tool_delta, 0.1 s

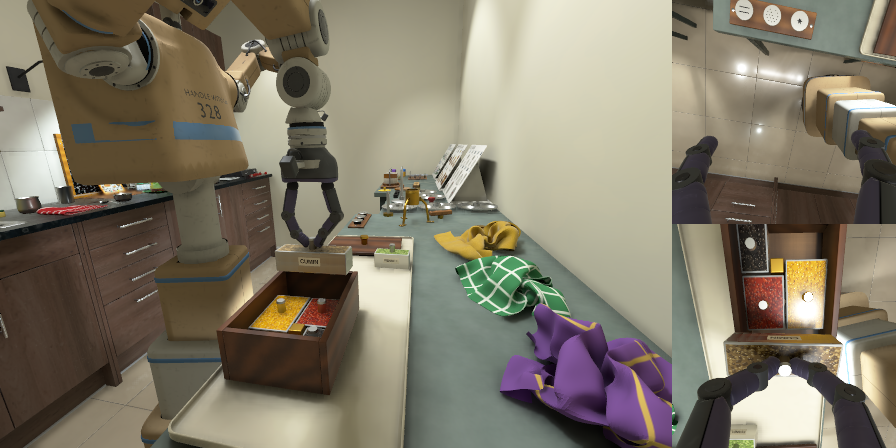R -47 146 490, -2 100 0, -95 -2 31, 6, tips 0 -11 145, 0 12 146. L -110 17 1184, 0 100 0, -4 0 -100, 126, tips 0 75 146, 0 -74 147. Base. Camera 295, -1 24 97, 100 5 0

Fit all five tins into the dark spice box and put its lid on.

R493505506500499493494t500524487i500464477 L500500500500500500500
